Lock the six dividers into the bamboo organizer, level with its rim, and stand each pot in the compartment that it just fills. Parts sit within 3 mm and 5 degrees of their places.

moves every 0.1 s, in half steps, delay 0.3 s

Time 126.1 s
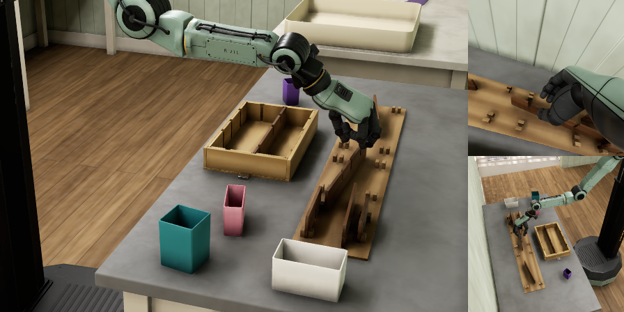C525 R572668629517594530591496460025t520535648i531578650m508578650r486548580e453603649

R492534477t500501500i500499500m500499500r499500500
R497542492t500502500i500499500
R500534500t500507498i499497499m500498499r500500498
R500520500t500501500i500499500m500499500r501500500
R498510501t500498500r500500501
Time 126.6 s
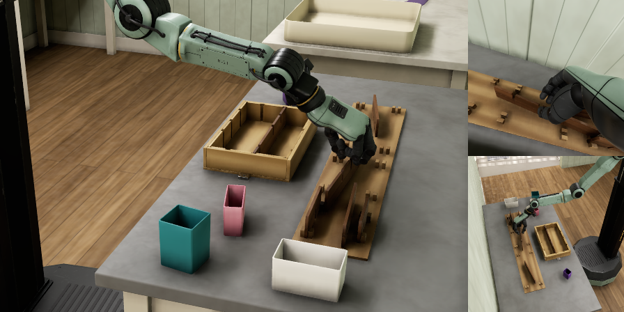C525 R569675621517594530591497460019t520538648i531575650m508575649r486548579e454601644

R498504501i501502501m500501501
hold
hold
Rt500500501i500498500m500499500
Rt500504501i500494500m500495500
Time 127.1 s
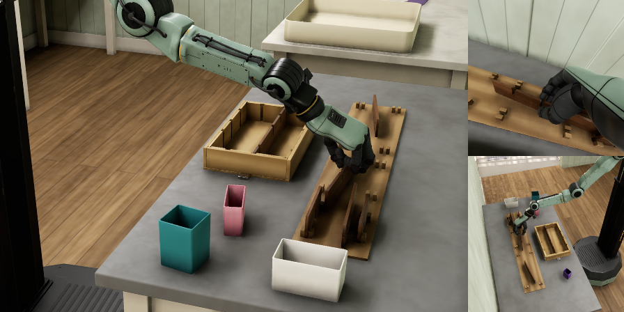C525 R569678621517594530591496460018t520537648i531575650m508574650r486548580e454600644

hold
Rt500506500i500494500m500495500
Rt500506500i500494500m500495500
Rt500506500i500494500m500495500
Rt500505500i500494500m500495500
Rt500503499i499497499m500499500
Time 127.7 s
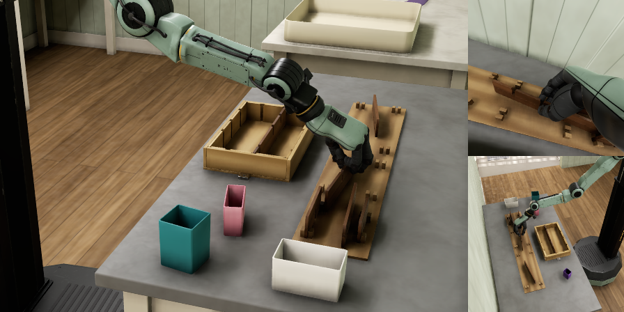C525 R569678621517594530591496460006t520543649i531567650m508568650r486548580e454600644

R500502500501500502500t500509497i498495498m500498498r500500498
R500502500t501516495i498493497m499495497r500500496
Rt502519493i498491496m499493496
Rr500500496
Ri497489496m499492497r500500497
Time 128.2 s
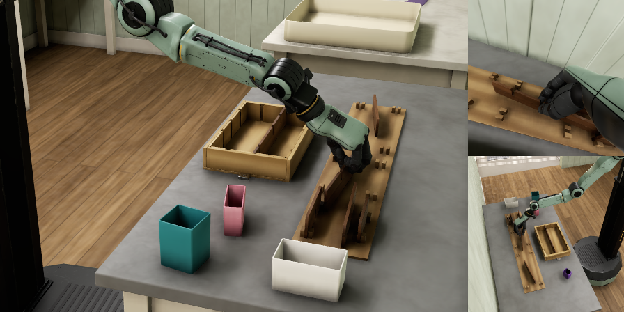C525 R569678621516594530591497459002t520545649i531565651m508566650r486548578e455600644

Rr500500497
Rr500501497
R500498500
R500488500t502518494i498490496r500501497
R500472500
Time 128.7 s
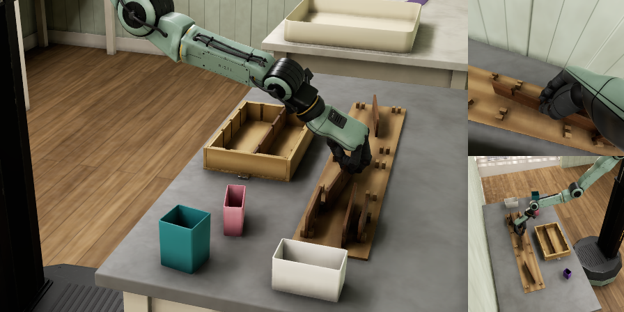C525 R569678621516594530591497459001t519545649i531565651m507565650r486549573e455600644

R500446500r500501497
R498422501
R493410507
R484410515m500492496r500501498
R469424530502498499500
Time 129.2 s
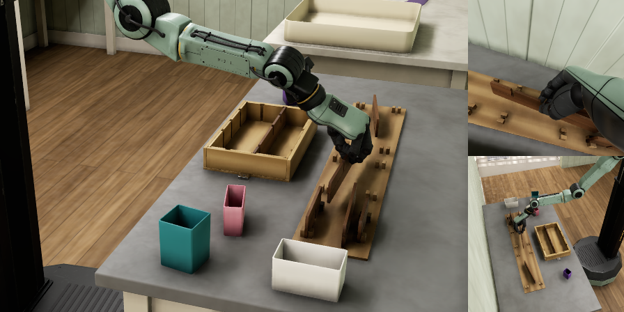C525 R568667621517594530591497459001t519545649i531564650m507565650r486550569e451603645

R453440545502496499500
R439454557501494502500
R429464563503492501500
R424476566
R421484569503494501500
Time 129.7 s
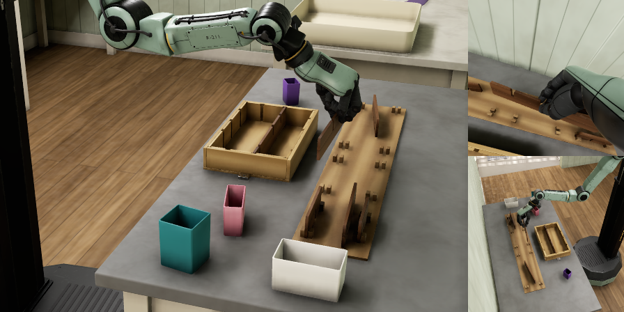C525 R558648630517594530592496461001t519545649i531564650m508565650r486551567e440611652

R419492570503492501500
R418500568503492501500
R418506568503492501500
R417512566
R417522564503494501500
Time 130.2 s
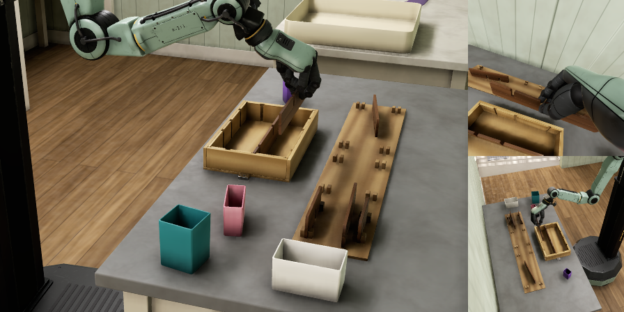C525 R536644648516593532594495466001t519545649i531564650m508565650r486551567e419620662

R421534561503492501500
R434546553
R454554535501496502500
R473552520
R491542508503498501500
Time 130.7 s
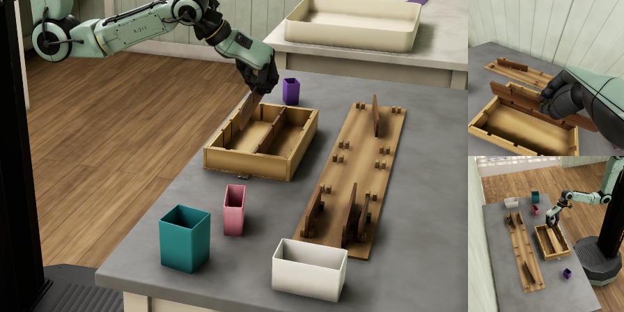C525 R515651665515593533595495470001t519545649i531564650m508565650r486551567e396624670

R498528501
R500516500
R500508500
hold
hold
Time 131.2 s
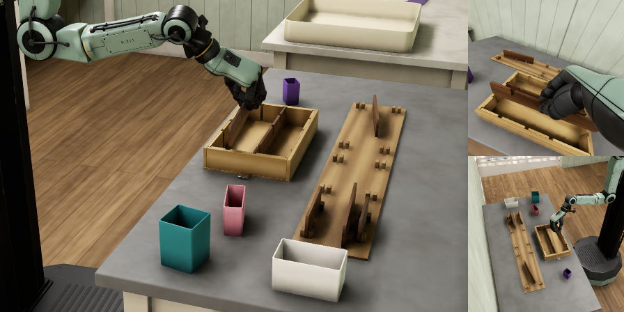C525 R511661668514593535596496472001t519545649i531564650m508565650r486551567e390623671

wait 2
R502500506498502501500
R503500512496506501500
R503500515496506501500
R503500515497506502500
R502500511
